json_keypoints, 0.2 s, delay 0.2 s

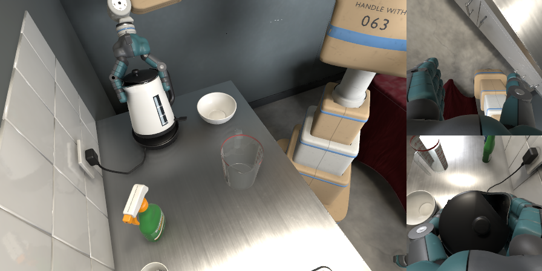R 470 -684 186, 48 44 -76, 68 -74 0, 120, tips 0 -73 180, 43 72 183, 14 72 183, -14 72 183, -43 72 183. L 654 241 35, 0 0 -100, 0 -100 0, 156, tips 0 97 180, 43 -93 183, 14 -93 183, -14 -93 183, -43 -93 183. Camera 958 -206 719, -55 -30 -78, -41 91 -7
{"right": {"points": [412.4, -736.5, 277.7, 422.3, -632.7, 186.1, 516.8, -735.4, 186.2], "thumb": [0.0, -73.1, 180.4], "index": [42.7, 72.3, 183.3], "middle": [14.2, 72.2, 183.3], "ring": [-14.2, 72.4, 183.3], "little": [-42.7, 72.2, 183.3]}, "left": {"points": [654.4, 240.7, 155.0, 654.2, 152.9, 34.8, 654.1, 329.3, 35.3], "thumb": [0.0, 96.6, 180.2], "index": [42.7, -93.4, 183.4], "middle": [14.2, -93.4, 183.4], "ring": [-14.2, -93.4, 183.4], "little": [-42.7, -93.4, 183.4]}}

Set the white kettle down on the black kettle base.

{"right": {"points": [411.7, -736.5, 277.6, 426.2, -638.0, 186.0, 510.7, -729.8, 185.7], "thumb": [0.0, -50.6, 181.4], "index": [42.7, 62.2, 184.3], "middle": [14.2, 62.2, 184.3], "ring": [-14.2, 62.1, 184.3], "little": [-42.7, 62.0, 184.3]}, "left": {"points": [654.1, 241.2, 154.9, 654.0, 153.1, 34.8, 653.9, 329.5, 35.0]}}
